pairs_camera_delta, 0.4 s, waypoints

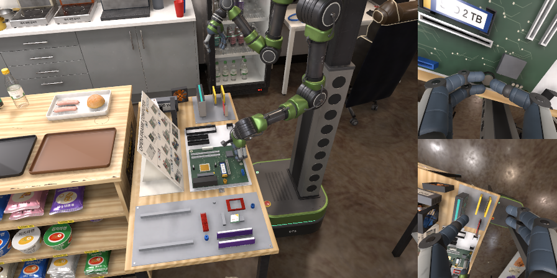R 37 -500 1755, 4 75 65, 86 -36 36, 65, tips 0 -42 145, 12 40 146, -12 40 146. L 135 82 1494, 4 76 65, -36 -60 71, 7, tips 0 12 130, 12 -13 131, -12 -10 131. Base. Camera 1068, -4 -75 -65

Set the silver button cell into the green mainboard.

R: position x=+0 y=+0 z=+0 grip=+1 thumb thumb_x=+0 thumb_y=+0 thumb_z=+0 index index_x=+0 index_y=+0 index_z=+0 middle middle_x=+0 middle_y=+0 middle_z=+0 | L: position x=+1 y=+5 z=+4 grip=-7 thumb thumb_x=+0 thumb_y=-4 thumb_z=-2 index index_x=+0 index_y=+4 index_z=-2 middle middle_x=+0 middle_y=+1 middle_z=-1 | base forward=+0 left=+0 turn_left=+0.0
